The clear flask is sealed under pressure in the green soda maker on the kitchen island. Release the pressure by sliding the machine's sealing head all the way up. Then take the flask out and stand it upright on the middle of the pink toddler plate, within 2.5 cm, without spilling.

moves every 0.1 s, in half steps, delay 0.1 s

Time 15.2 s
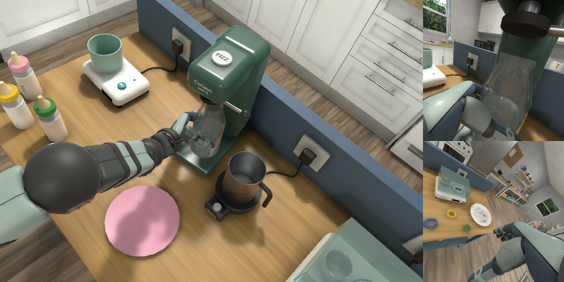C556 R491596207501600500598499481081t513490603i518589604m503590605r489590602e415552168 L519670376587545519521501402079t515512602i518416606m504423605r490422602e463597299

L499498498e466486545
L499500498498502501500t496487502e456488556
L499500498e453494555
L500500496t496488502i499518502e451500554
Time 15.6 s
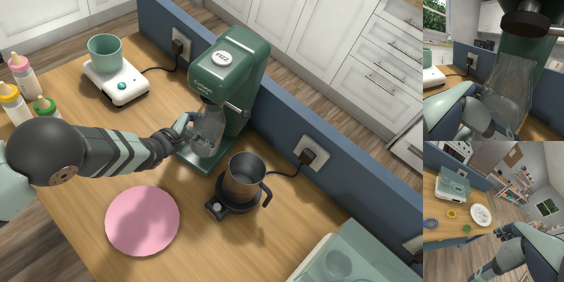C556 R490596207501600500598499481081t513490603i518589604m503590605r489590602e415552168 L519670377587546519521500402080t514512602i518416606m504423605r490422602e454594310

Le448506554
L501500497e449514551
L499498498t497488502i499516502m500510500e465510532
L499496498
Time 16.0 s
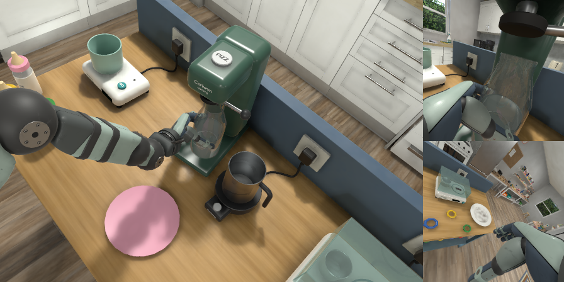C556 R491596207501600500598499481081t513490603i518589604m503590605r489590602e415552168 L519670377587546519521501402080t513513602i518417606m504424605r490422602e444595320

L496492493499502498500
L490488487499504498500t497489502i499517502
L483484480500508500500
L475482468502510499500
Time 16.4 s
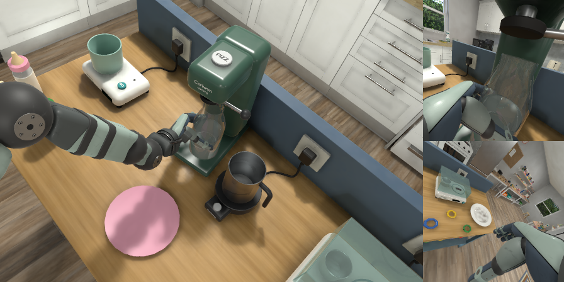C556 R491596207501600500598499481081t513490603i518589604m503590605r489590602e415552168 L518669374587546516518500402080t510513602i517417606m503423606r490422602e443592319

L466482457501514497500t500490502
L459484450499516498500
L455488443499518498500
L453492439498522497500
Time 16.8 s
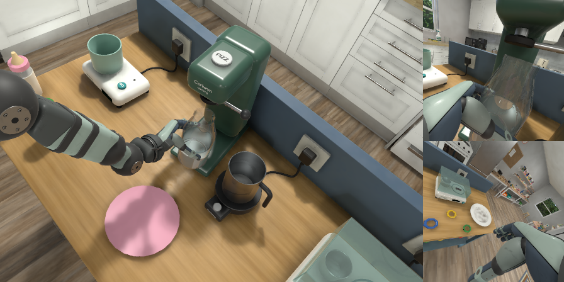C556 R491596207501600500598499481081t513490603i518589604m503590605r489590602e415551168 L510667363589545505506500400080t510513602i517418606m503423606r490422602e441584316

L451494436498524497500t502490502i499517502
L448496431501526497500
L449496428501526497500
L449494425498526497500e504528514
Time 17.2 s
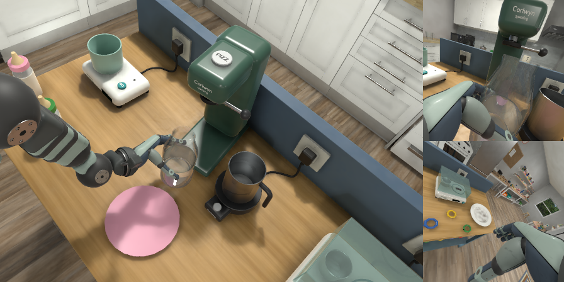C556 R491596207501600500598499481081t513490603i518589604m503590605r489590602e415551168 L499667348589544488487500401080t511513602i517418606m503424606r490422602e446583311

L450494427498528497500e471532542
L450494430500528496500e443532561
L452496433500524496500e431530561
L458500436498522497500e438528548
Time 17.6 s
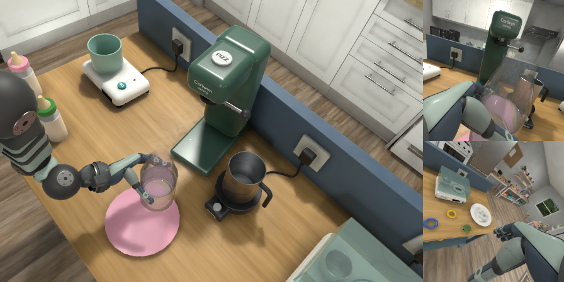C556 R491596207501600500598499481081t513490603i518589604m503590605r489590602e415551168 L489666333586542472469500405080t512513602i517418606m503424606r490422602e436589322

L468502445498518497500e451526535
L478502458499512498500e463524524
L484504472e472514516
L488502484499504498500e481512511
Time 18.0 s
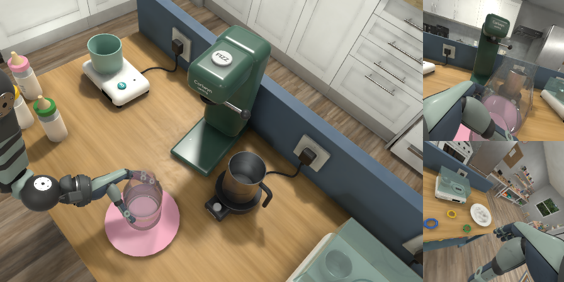C556 R491596207501600500598499481081t513490603i518589604m503590605r489590602e415552168 L483668324584541465461500408080t512513602i517418606m503424606r490422602e427593328

L492498491
Lt501490502i499518502m501510500
hold
hold
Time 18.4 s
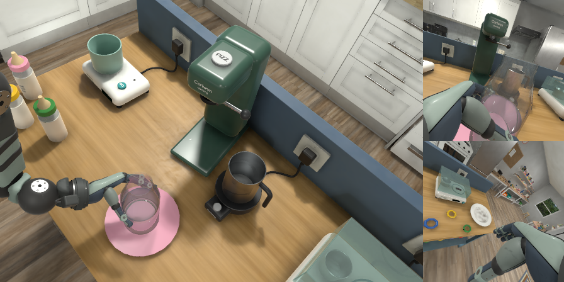C556 R491596207501600500598499481081t513490603i518589604m503590605r489590602e415552168 L483668323584541464460500408080t512513602i517418606m503424606r490422602e426594329

L496504498
L496510498
L495516499
L495520499
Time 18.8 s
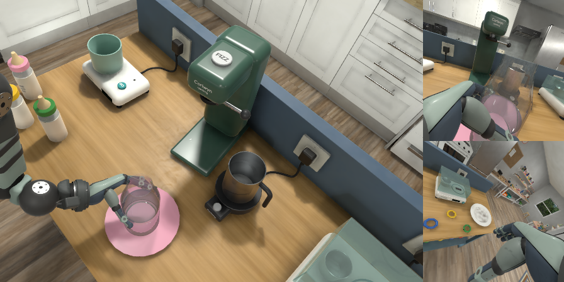C556 R491596207501600500598499481081t513490603i518589604m503590605r489590602e415552168 L483671323584541464460500408080t512513602i517418606m503424606r490422602e425597330

L496518498
L498512497
L496506498
L496502498
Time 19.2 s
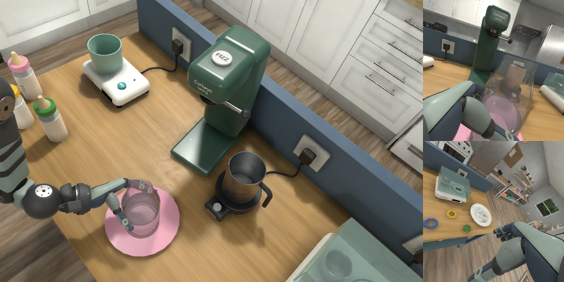C556 R491596207501600500598499481081t513490603i518589604m503590605r489590602e415552168 L483674323584541464460500408080t512513602i517418606m503424606r490422602e424601332

hold
L497500499
L497500499
hold
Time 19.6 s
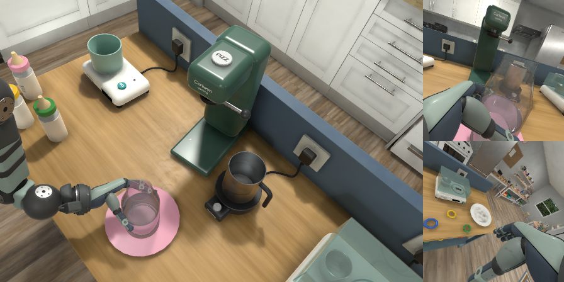C556 R491596207501600500598499481081t513490603i518589604m503590605r489590602e415552168 L483675323584541464460500408080t513513602i517418606m503424606r490422602e424602332

L499502498t499490503i500514502m500507500
Lt498497501i500504501m500502500
Lt500499500i500499500m500499500
Lt500499500r500499500
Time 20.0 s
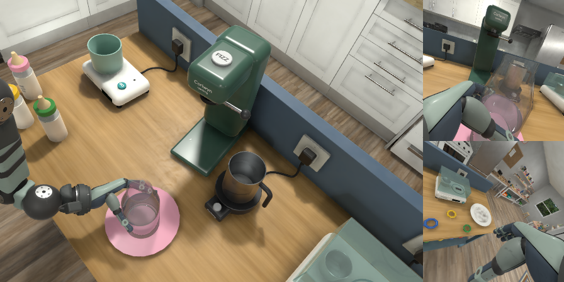C556 R490596207501600500598499481081t513490603i518589604m503590605r489590602e416552168 L483675323584541464460500408081t513515601i518417606m504423606r490422602e424602332

L497500499t500500499i499499499r500498500
Lt500501499m500499500
Lt500503498i499497499m500497500r500496500
Lt499506497i499492496m500491500r500491500
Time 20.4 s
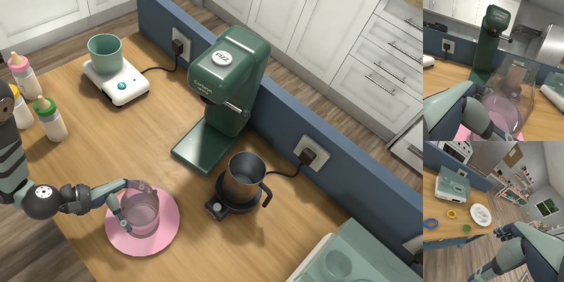C556 R491596207501600500598499481081t513490603i518589604m503590605r489590602e416552168 L483675323584541464460500408081t513517600i517417606m504422606r490420602e424602332

Lt501509494i500483491m500485497r500487497
Lt500512491i500484492m500481493r500482493
Lt497512487i501485489m500482490r500483491
Lt497508488i501488491m500485490r500485490
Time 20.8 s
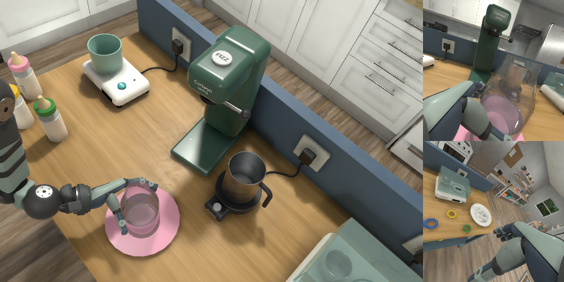C556 R491596207501600500598499481081t513490603i518589604m503590605r489590602e415552168 L483675323584541464460500408081t513530591i517400598m504402600r490401597e424602332

Li501490492m500490493r500491494
Lt501501498m500492493r500492494
Lt503501501m500495496
Li500499499
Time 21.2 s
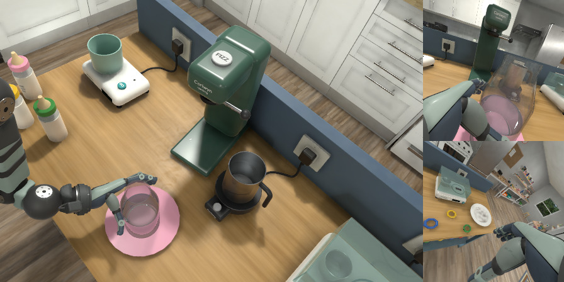C556 R491596207501600500598499481081t513490603i518589604m503590605r489590602e415552168 L483675323584541464460500408081t511531588i518390590m503391591r490390589e424602332

Lt502500501r500499499
L495496499501500502500
L491496501t500499500
L484494505502500503500t500500499
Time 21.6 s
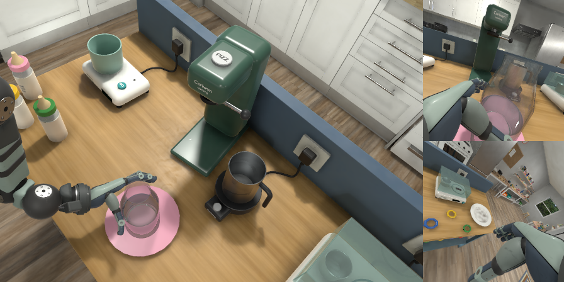C556 R491596207501600500598499481081t513490603i518589604m503590605r489590602e415552168 L482675323583542464460500408081t513531589i518390590m503389591r489389588e424601332

L476492507503500505500e498480497
L470488508504500507500e491476496
L465486511502500508500e490472494
L461482516503500510500t500500501e490462492
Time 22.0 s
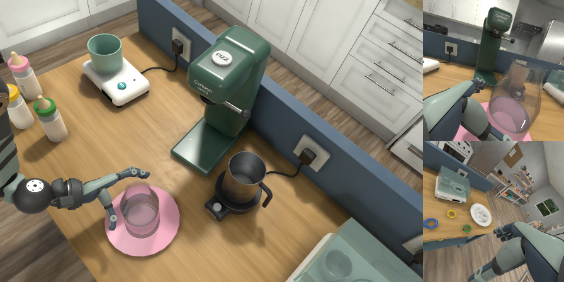C556 R491596207501600500598499481081t513490603i518589604m503590605r489590602e415552168 L476673326581547465460500408081t513531588i518390590m503389591r489389588e423596331

L456478516505500509500e488460491
L452472517505500509500e490456487
L451468519503500510500e485452483
L455470517502500508500e488456484
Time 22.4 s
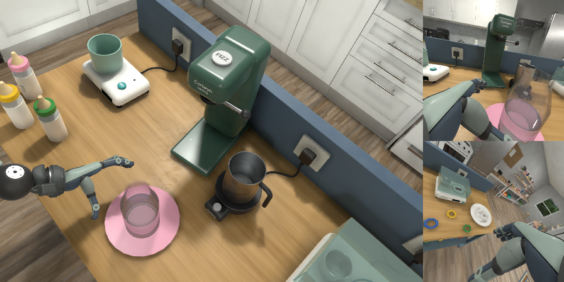C556 R491596207501600500598499481081t513490603i518589604m503590605r489590602e415552168 L466668330577554466460500408081t513531589i518390590m503389591r489389588e420586328

L461474513504500507500e489466485
L473482509e494476490
L484488505501500502500e499486494
L492494502501500502500e500492496
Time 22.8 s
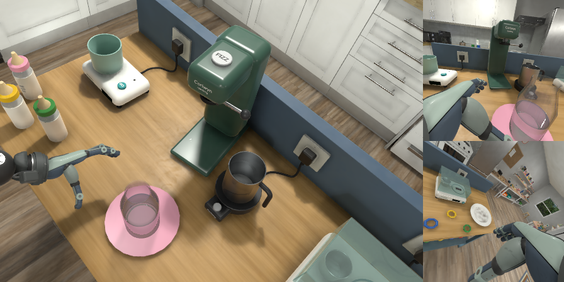C556 R491596207501600500598499481081t513490603i518589604m503590605r489590602e415552168 L460664333575557467460500408081t513531589i518390590m503389591r489389588e419580325

hold
hold
hold
hold
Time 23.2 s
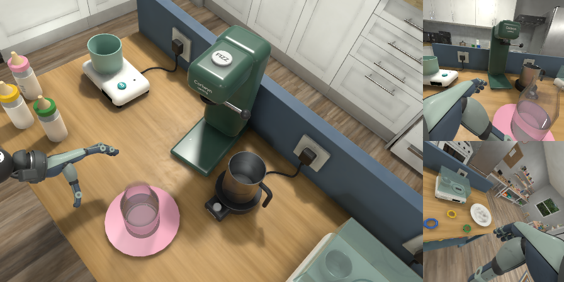C556 R491596207501600500598499481081t513490603i518589604m503590605r489590602e415552168 L460664333575558467460500408081t513531589i518390590m503389591r489389588e418580325

hold
hold
hold
hold
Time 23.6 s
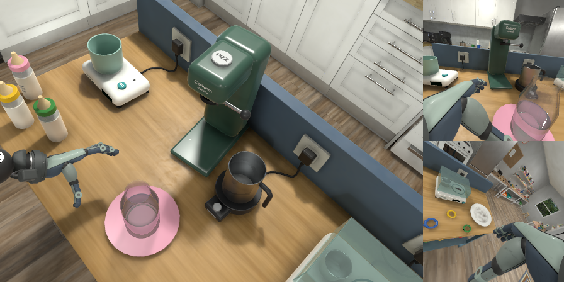C556 R491596207501600500598499481081t513490603i518589604m503590605r489590602e415552168 L460664333575558467460500408081t513531589i518390590m503389591r489389588e419580325

done
